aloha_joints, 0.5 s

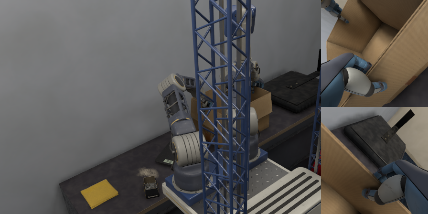R joints 34 79 -47 46 41 40 29, 657 -717 201, 11 13 -99, 1 -99 -13, 10, tips 13 26 104, 18 48 105, 3 48 105, -10 48 102. L joints -22 71 40 61 -25 35 -42, 678 -344 202, 6 14 -99, -1 99 14, 7, tips 12 -26 105, 18 -45 106, 3 -46 105, -11 -45 103. Torso joints 438. Camera -673 760 1242, 75 -45 -49, -56 -82 -11
[-0.384, 1.236, 0.691, 1.071, -0.429, 0.614, -0.737, 0.09, 0.012, -0.026, 0.105, 0.018, -0.045, 0.106, 0.003, -0.046, 0.105, -0.011, -0.045, 0.103, 0.601, 1.376, -0.817, 0.796, 0.718, 0.705, 0.499, 0.12, 0.013, 0.026, 0.104, 0.018, 0.048, 0.105, 0.003, 0.048, 0.105, -0.010, 0.048, 0.102, 0.438]

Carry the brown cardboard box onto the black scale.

[-0.376, 1.164, 0.701, 1.099, -0.412, 0.653, -0.717, 0.00, 0.015, -0.047, 0.097, 0.017, -0.035, 0.102, 0.003, -0.043, 0.104, -0.010, -0.041, 0.101, 0.594, 1.303, -0.820, 0.834, 0.701, 0.740, 0.478, 0.00, 0.015, 0.042, 0.099, 0.017, 0.039, 0.101, 0.003, 0.044, 0.103, -0.010, 0.046, 0.101, 0.438]
